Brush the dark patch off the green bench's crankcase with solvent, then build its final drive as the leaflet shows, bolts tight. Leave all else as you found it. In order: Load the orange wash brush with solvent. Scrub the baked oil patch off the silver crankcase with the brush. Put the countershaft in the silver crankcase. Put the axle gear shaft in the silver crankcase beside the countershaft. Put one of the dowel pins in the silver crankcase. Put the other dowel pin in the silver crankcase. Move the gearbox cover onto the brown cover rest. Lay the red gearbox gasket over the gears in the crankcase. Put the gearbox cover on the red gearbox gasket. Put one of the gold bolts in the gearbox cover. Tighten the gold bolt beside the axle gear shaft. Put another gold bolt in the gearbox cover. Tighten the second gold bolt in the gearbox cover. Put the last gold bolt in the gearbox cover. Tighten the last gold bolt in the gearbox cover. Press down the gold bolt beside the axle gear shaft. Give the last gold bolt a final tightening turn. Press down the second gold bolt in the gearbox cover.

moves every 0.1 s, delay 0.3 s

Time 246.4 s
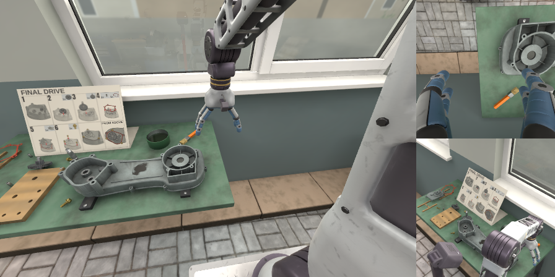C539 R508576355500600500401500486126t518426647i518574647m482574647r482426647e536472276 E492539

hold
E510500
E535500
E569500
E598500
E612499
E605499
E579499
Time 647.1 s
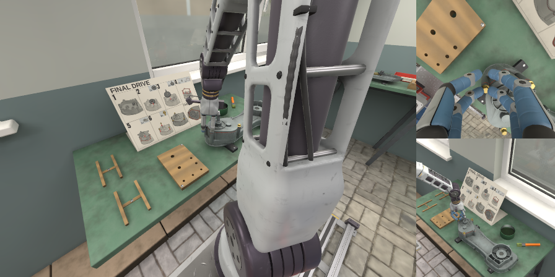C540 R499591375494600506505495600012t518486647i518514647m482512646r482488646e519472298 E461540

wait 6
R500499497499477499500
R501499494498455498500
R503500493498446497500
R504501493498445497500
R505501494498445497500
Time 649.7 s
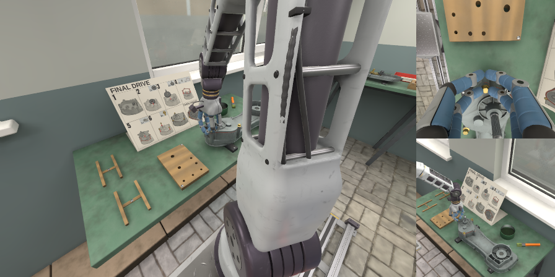C540 R500592372495600499441498581000t518491645i518507644m482512646r482487646e519473300 E461540

R499500503501524501500
hold
R500501500t500498501i500502501m500497499r500503499
Rt500495502i500507502m500502500r500499500
Rt500493501i500510502m500505500r500496500
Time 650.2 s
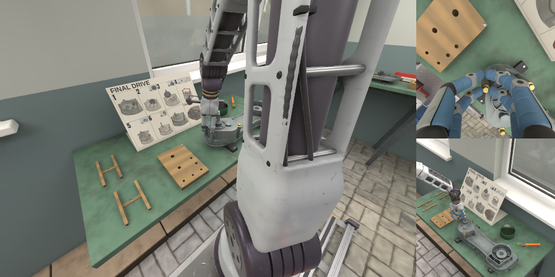C540 R499591375494600505504495600000t518491645i518507644m482512646r482488646e519472298 E461540

Rt500494501m500505501r500496501
Rr500496501
Rr500498500
hold
hold
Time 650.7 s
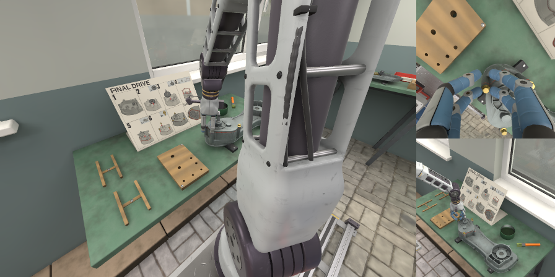C540 R499592375494600506505495600016t518484646i518516646m482516646r482484647e519472298 E461540

R500499500
hold
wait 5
R500500498499483499500
R501500495499466498500
R502501495499460498500
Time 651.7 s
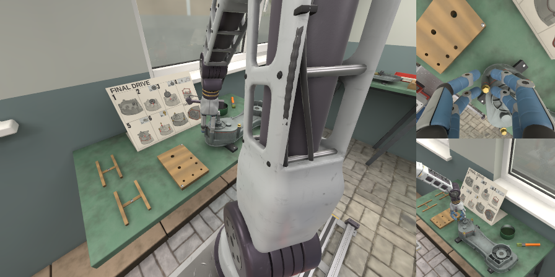C540 R499591375493600506505495600018t518483647i518517646m482517647r482483646e519472298 E461540

R502501495498462498500t500502500i500499500m500497500r500501500
R501501497499476499500t500505500i500495500m500494500r500504500
hold
R500500500500499500500t500505500i500495500m500495499r500504500
Ri500496500r500505500
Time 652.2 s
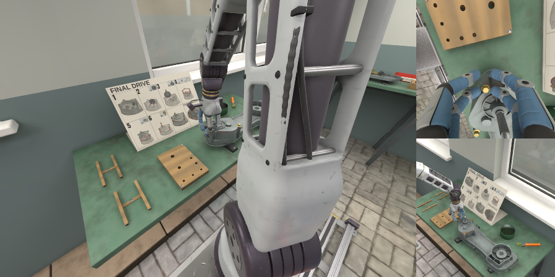C540 R500592373495600500449497586016t518484647i518516646m482516647r482483646e519473299 E461540

Rt500504498i500495498m500492497r500506498
R500500500500502500500t500508496i500488494m500485493r500513494
R499500501500512500500t500500501i500500501m500498500r500503500
R499500502501522501500t500497502i500503502m500498500r500503500
R499500503501526502500
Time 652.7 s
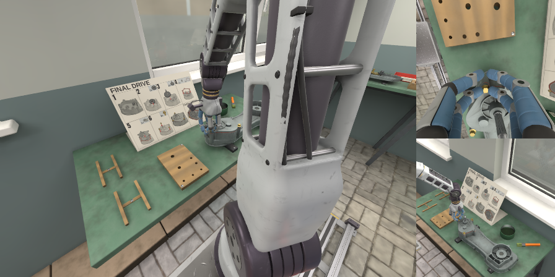C540 R500592373495600500447497585002t518491646i518509646m482512647r482487647e519473299 E461540

R499500504501527502500r500504499
R499501504501527501500m500496499r500505499
R499501503501525501500m500495499
R500500502500516501500m500494498r500506499
R500500501500506501500t500498500i500502500m500497498r500502499
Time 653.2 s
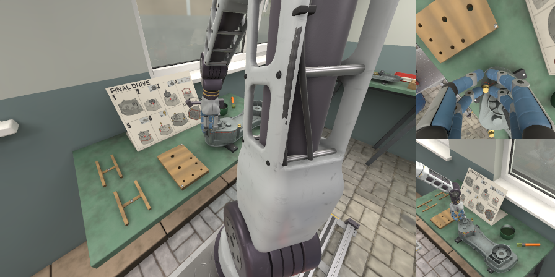C540 R499591374493600504486495599004t518490647i518510646m482513648r482487647e519472298 E461540

Rt500495500i500505500m500503499r500497499
Rt500494500i500507500m500507499r500493499
Rt500495500m500507500
hold
Rm500502501
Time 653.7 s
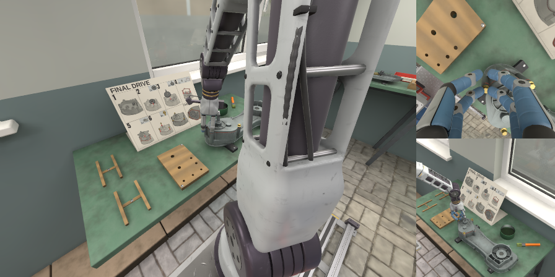C540 R499592375493600505505495600010t518487647i518513646m482511646r482489646e519472298 E461540

hold
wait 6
R501499497499478499500
R501499494499456497500
R502501494499447497500
R503502494498450497500t500502500i500498500m500498500r500501501
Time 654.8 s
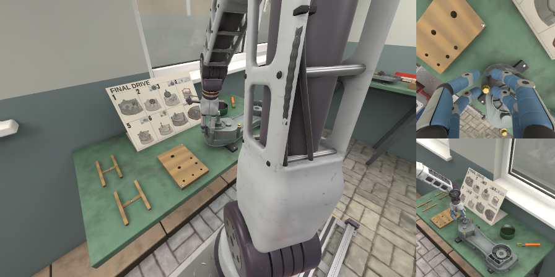C540 R499591375493600505501495600018t518483647i518517647m482517647r482483646e519472298 E461540

R503501496498469498500t500506500i500495500m500495500r500504501
R501500498499489499500m500495500r500504500
R500500500500498500500t500505500i500495500m500495500r500506500
Rt500503499i500497499m500496499r500504499
Rt500506497i500491496m500490496r500510496
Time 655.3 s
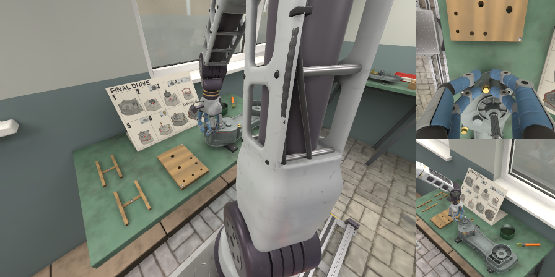C540 R500592372496600498432499573010t518488647i518514647m482514647r482486647e519473299 E461540

Rt500509496i500486494m500485493r500516493
Rt500508496m500485493
Rr500515493
Rt500499500i500501500m500495498r500506498
Rt500498501i500503501m500497499r500504499
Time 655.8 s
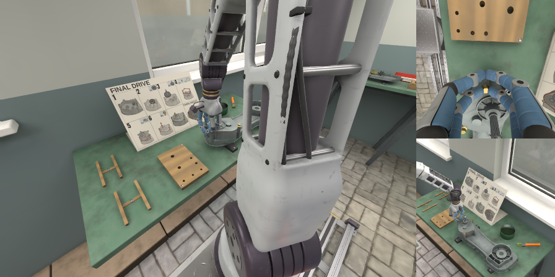C540 R500592372496600498432499573000t518493645i518506644m482511646r482489646e519473299 E461540

Rt500498501i500503501
Rt500501499i500499499m500493497r500507497
R500500500500502500500t500506497i500492496m500487494r500513494
R499500501500512501500t500508496i500489495m500484493r500516492
R498500503501522501500t500508497i500488495m500482492r500518492
R498500504501527501500t500501500i500498500m500491497r500508497
R498501503501528502500t500497501i500503501m500497499r500503499
R498503503501528502500i500503501
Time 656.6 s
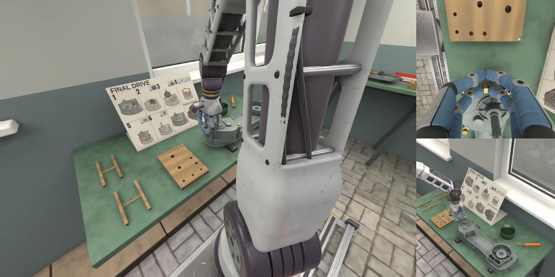C540 R500592372495600499437498578000t518494644i518506643m482511646r482489646e519473299 E461540

R499503503501526502500
R499503502500516501500t500504498i500495498m500493497r500507497
R499503501500506501500t500506498i500492497m500491497r500509497
Rt500506498i500491496m500490496r500511496
Rt500503499i500496498m500493497r500508497
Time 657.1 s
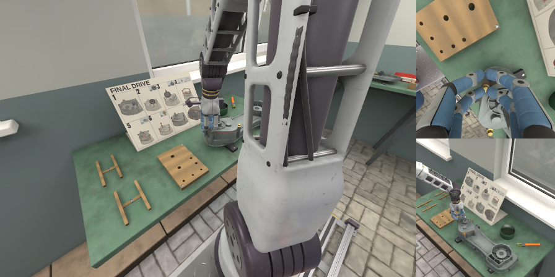C540 R499591374494600504482495598001t518491645i518508645m482509645r482491645e519472298 E461540

Rt500498501i500503501m500499500r500502500
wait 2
Rt500504498i500494497m500493497r500508497
Rt500509496i500487494m500486494r500514494
Rt500509495i500487494m500485493r500515493
Rt500505498i500492497m500489496r500512496
Rt500501499i500499499m500494498r500507498
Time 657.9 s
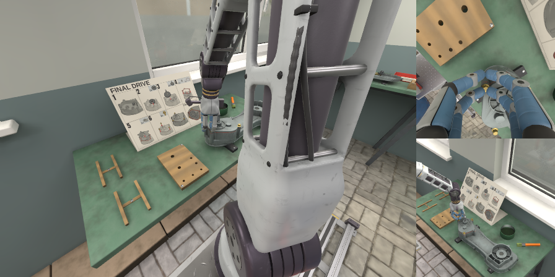C540 R499591374494600504488495599000t518494644i518505643m482509645r482491645e519472298 E461540

Rt500497500i500502500m500497499r500503499
Rt500492501i500508502m500504501r500497501
Rt500490502i500511503m500508502r500493502
Ri500510503m500509502r500492502
Rm500509502r500491503
Rm500504500r500494501
Ri500501500m500501500r500499500
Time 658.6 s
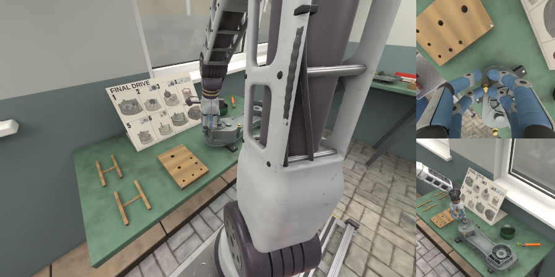C540 R499591374494600504488495599015t518484646i518515646m482514646r482486646e519472298 E461540

Rm500499500
hold
Rr500501500
Ri500499500
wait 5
R501484504499507500500t500499500i500501500m500501500r500499500
R501468510499516500500
R502460519498526500500
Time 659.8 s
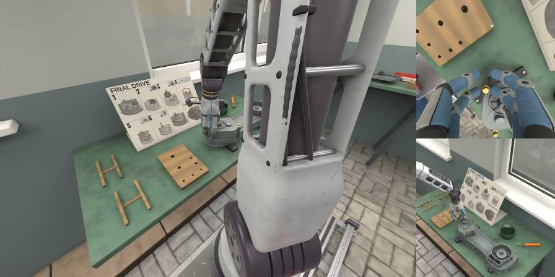C540 R499592374493600504488495599018t518483646i518517647m482517647r482483647e519472298 E461540

R502463528498533500500i500501500
R503477538498537500500
R503495544498538500500
R503519541498538500500
R502534532499536500500
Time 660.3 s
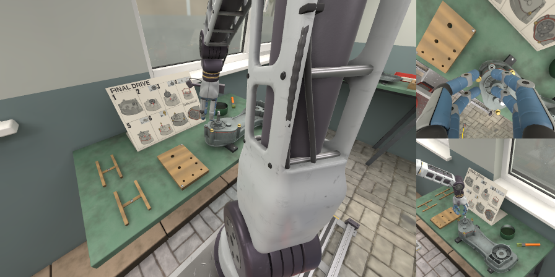C540 R500577382495600504523497597020t518482647i518518647m482518647r482482647e520472297 E461540

R501538522499529500500
R501533514500521500500
R500521507501511500500
R500510502501504500500
hold
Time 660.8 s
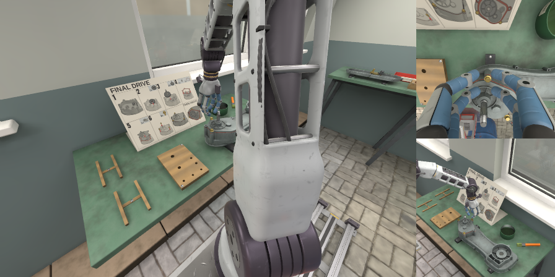C540 R501587401497600502580501560020t518482646i518518647m482518647r482482647e517481319 E461540

hold
hold
hold
hold
hold
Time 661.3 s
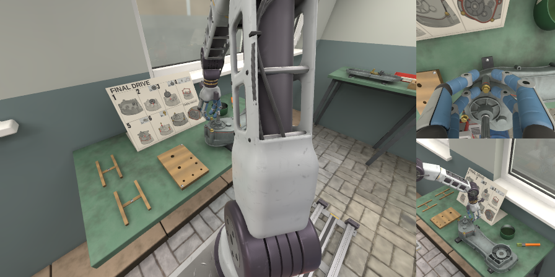C540 R501591403498600504584500555020t518482646i518518647m482518647r482482647e517481321 E461540

hold
R500501500t500503500i500497500m500496500r500504500
Rt500505500i500495500m500495500r500505500
R500501500m500495500r500505500
Rt500505500i500495500m500495500r500505500
Rt500501499i500498499m500497499r500502499
R500500500500501500500t500504498i500494497m500492497r500507497
R501500500500509500500t500504498i500493497m500491496r500508496
R502500501500517499500r500508497
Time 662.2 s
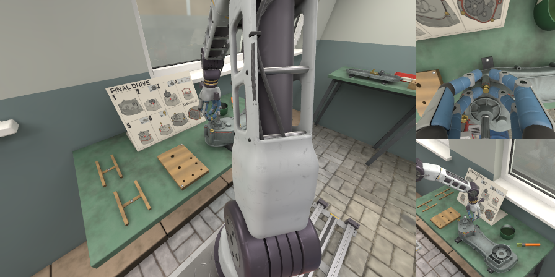C540 R501592403498600504584500555011t518487646i518513647m482513647r482487647e517481321 E461540

R503500501500520499500
R502500501501521499500
R503499501501521499500
R502500500501519499500
R501500500500512499500t500501500i500498500m500492497r500507498
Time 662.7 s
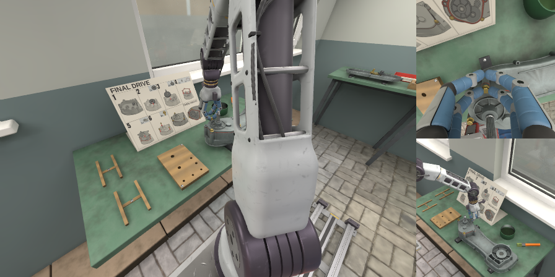C540 R502592403500600504594499533000t518491645i518506644m482512646r482488646e516481321 E461540

Ri500499500
R500500500500501500500t500499501i500502501m500496499r500503499
Rt500494502i500508502m500502500r500498500
Rt500492502i500511503m500506501r500494501
Rt500493501m500507501r500493501
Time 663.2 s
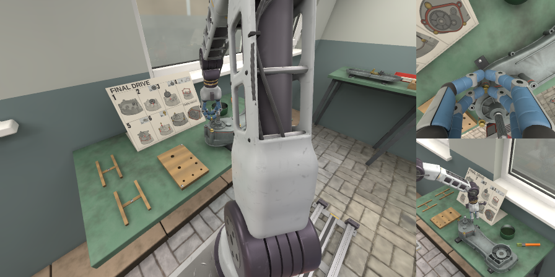C540 R503592403502600505599497511000t518492645i518505644m482511646r482490646e516481321 E461540

Ri500506501
Rt500498500m500503500
Rr500499500
hold
hold
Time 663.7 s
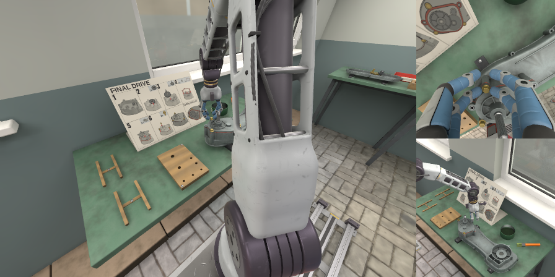C540 R503592403502600505599497511016t518484646i518516647m482516647r482484647e516481321 E461540

R500499500
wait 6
R497500499499477501500
R494500498498454502500
R494500496498445503500
R494500495498444503500
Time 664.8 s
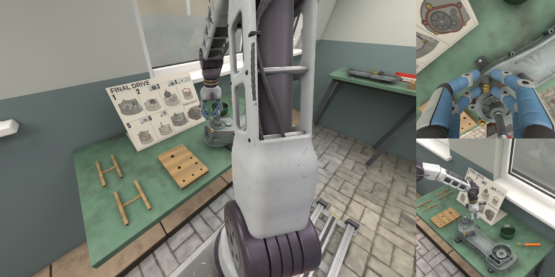C540 R503591403502600505599498515018t518483647i518517647m482517646r482483647e516481321 E461540

R496500494498444503500
R497501494499448503500t500502500i500498500m500499500r500502500
R498500496499467502500t500505500i500495500m500495500r500505500
Rr500505500
R500500500500498500500t500505500i500495500m500495500r500505500
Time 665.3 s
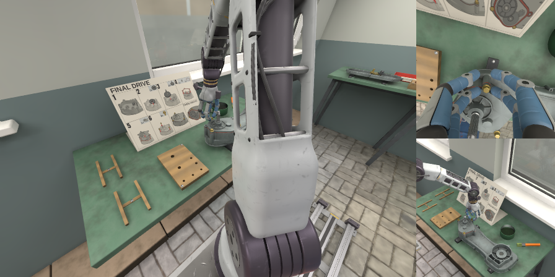C540 R500591401495600500548503587018t518483647i518517647m482517646r482483647e517481321 E461540

Rt500501500i500499500m500499500r500502500
Rt500503499i500495498m500495498r500506498
R500501500500502500500t500503498i500495497m500494497r500507497
R501501502500512499500t500505498i500493497m500493497r500508497
R501500503500522499500t500503499i500496499m500493498
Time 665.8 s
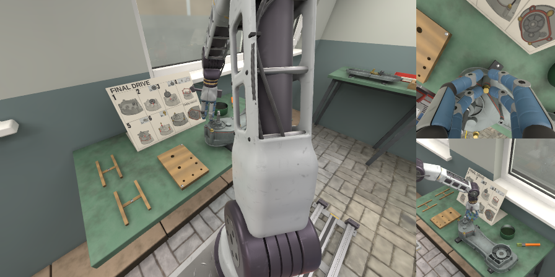C540 R499591400493600497521504598007t518489647i518512647m482513647r482488647e517482322 E461540

R501500504501527499500
R502500504501528499500
R502500503501528499500
R503501503501528498500
R503501503501528498500
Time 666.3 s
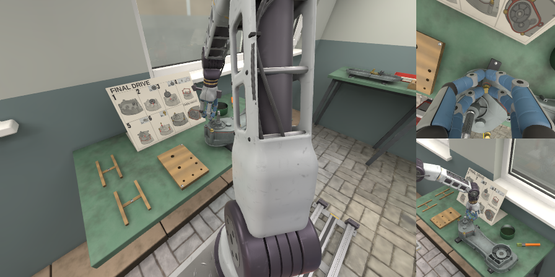C540 R500592401494600499546503589000t518492645i518506644m482512646r482489646e517482321 E461540

R503501503501528499500
R503501503502528499500
R503501503501526499500
R502501502501516499500
hold
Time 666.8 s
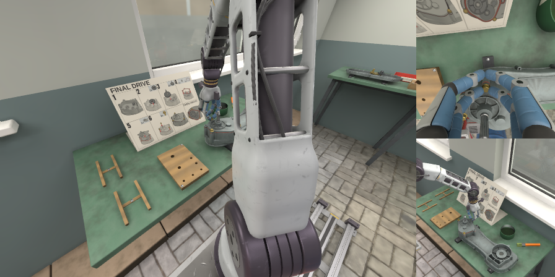C540 R502591402498600503585501553000t518492645i518506645m482513647r482488647e517481321 E461540

Rt500499500i500501500m500496498r500505498
Rt500494501i500507501m500501499r500499499
R500500500t500491501i500510502m500505500r500495500
Ri500509502r500495500
Rt500496501m500504501r500496500
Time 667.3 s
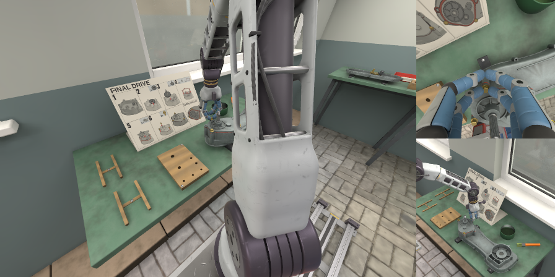C540 R502591403500600504595499531000t518492645i518506645m482512646r482488647e516481321 E461540

Rr500498500
hold
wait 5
R498500499499484501500
R496500498499467502500
R495500497499461502500
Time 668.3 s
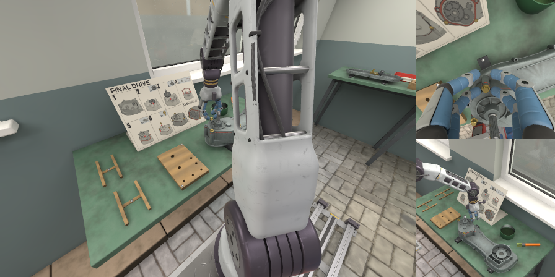C540 R502591403500600505595499531018t518483647i518516647m482517647r482483647e516481321 E461540

R496500496499461502500
R496501496498460502500
R498501496498463501500t500502500i500498500m500498500r500502500
R498501497499477501500t500506500i500495500m500495500r500505500
hold
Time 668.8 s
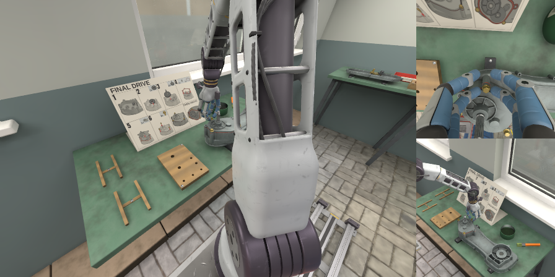C540 R500591402495600502566502575018t518483647i518516647m482517647r482483647e517481321 E461540

Rt500505500i500495500m500495500r500505500
R501500500500500500500t500502499i500498499m500497499r500502499
Rt500505498i500493497m500492497r500507497
Rt500501500i500499500m500498500r500502500
Rt500499501
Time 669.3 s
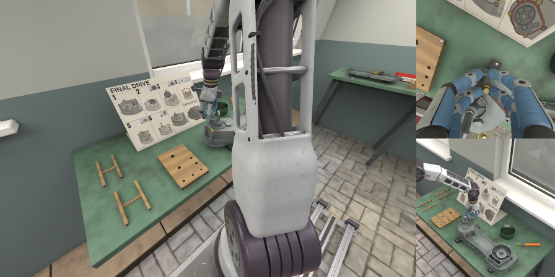C540 R499592400494600498536504593006t518489647i518511647m482512647r482488647e517482322 E461540

Rt500498501
Rm500499500
R500501500500501500500
R500501501501509500500
R501501503501517499500
R501500503501521499500
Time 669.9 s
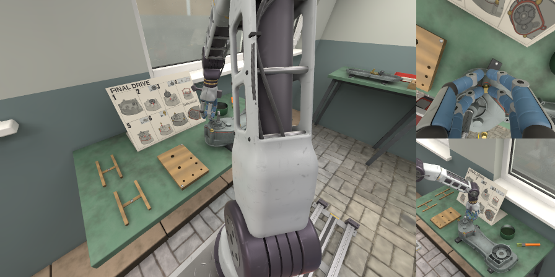C540 R500592400494600498536504593004t518490647i518510646m482511647r482489647e517482322 E461540

R501500503501522499500r500501500
R502500502501522499500
R502501502500520499500
R501501501500513500500
Rt500498500i500502500m500501500r500499500
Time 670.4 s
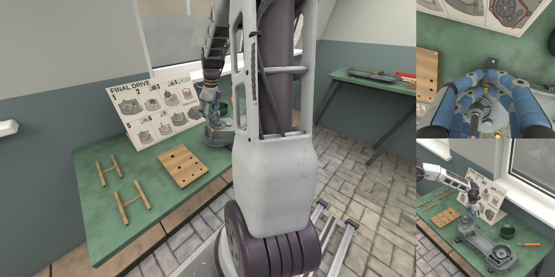C540 R500592402495600501561502579004t518490647i518510646m482511647r482489647e517481321 E461540

Rt500495500i500506500m500504500r500495500
R500500500t500493500i500507500m500507499r500493500
Rm500507499
Rm500504500r500497500
Rm500501500
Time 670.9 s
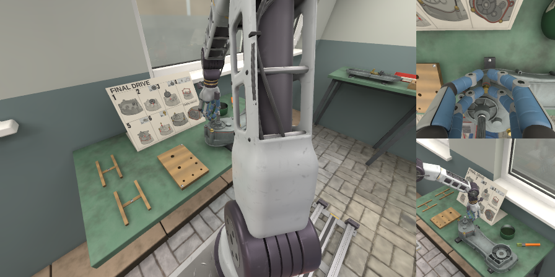C540 R501592402496600502576501565007t518488647i518511646m482512647r482488647e517481321 E461540

hold
Rm500499500
R500499500
hold
hold
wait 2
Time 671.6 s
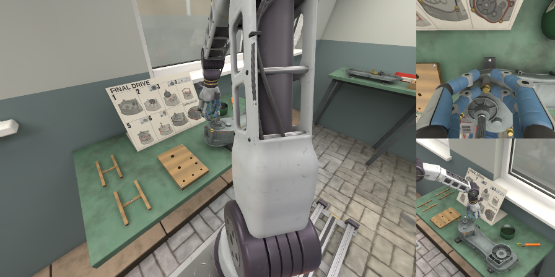C540 R501592402496600502575502566018t518483647i518517647m482518646r482483647e517481321 E461540

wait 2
R500487497500490499500t500499500i500501500m500501500r500499500
R501473494500479499500
R501465490500468499500
R501466487500459498500
R501467484500454498500
R501471481499453498500
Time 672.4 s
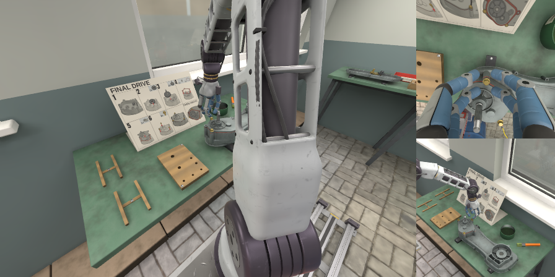C540 R501584400497600502560501580020t518482647i518518647m482518646r482483647e517480318 E461540

R502479476499453498500
R503487471499453498500
R503498468498453499500
R502507469497453499500
R502517473497453499500
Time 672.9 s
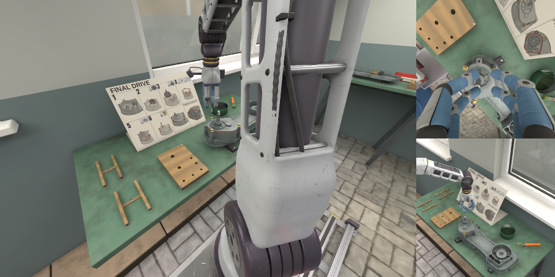C540 R502569388500600500471500596020t518482647i518518647m482518646r482482647e519473302 E461540

R502525478498453500500
R502532483497453500500
R501535486497455500500
R500533489498462500500
R501527492499471500500
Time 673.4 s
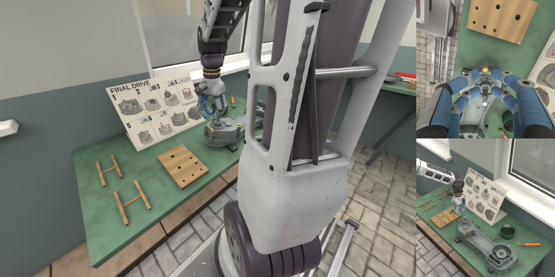C540 R503579374502600496408503538020t518482647i518518647m482518646r482482647e520472296 E461540

R501517495499484500500
R500509498
hold
hold
hold
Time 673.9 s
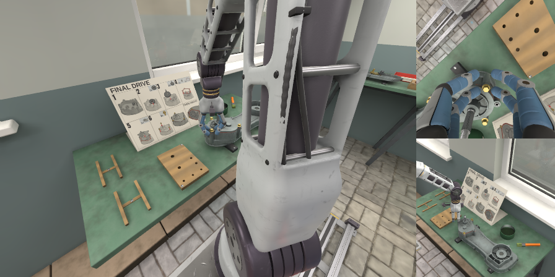C540 R504591370504600495400504495020t518482647i518518647m482518646r482482647e519473299 E461540

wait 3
R500501500t500502499i500498499m500499499r500502499
R500502501t500505498i500493498m500493498r500507498
Rt500503500i500497500m500498500r500503500
Rt500503501i500497501m500497501r500503501
Rt500502501i500498501m500498501r500503501
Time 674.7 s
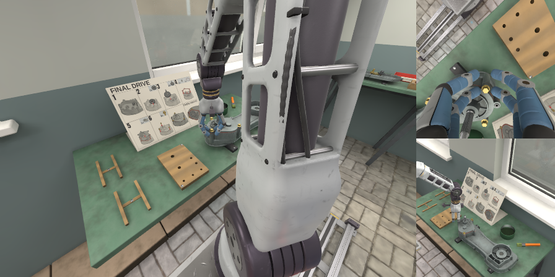C540 R504592370504600495400504496018t518483646i518517646m482518646r482483646e518473300 E461540

Rt500504501i500496501m500497501r500504501
Rt500504500m500496500
Rt500504498i500495498m500495498r500505498
Rt500507497i500489495m500489496r500511495
Rt500500501i500500499m500498500r500501500
Rt500498501i500503501
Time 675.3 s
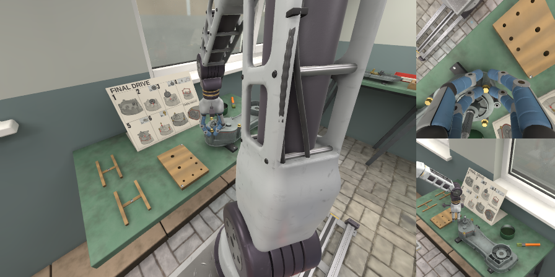C540 R504592371504600495400504496006t518489647i518511647m482513647r482489647e518473300 E461540

Ri500504502m500499501
Rt500499500
R500501500500502500500
R498502500500512501500
R497502500500524502500
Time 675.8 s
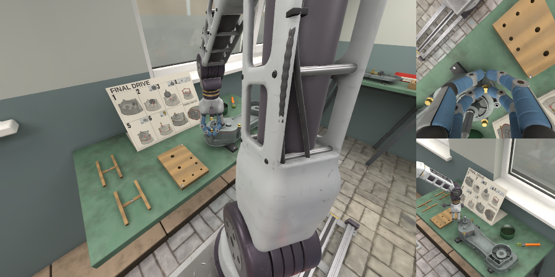C540 R504592371504600495400504496003t518490646i518509646m482510647r482489647e518473300 E461540

R496501500501529502500
R496502501501528501500
R497502501500518501500
R499502500m500498499
hold
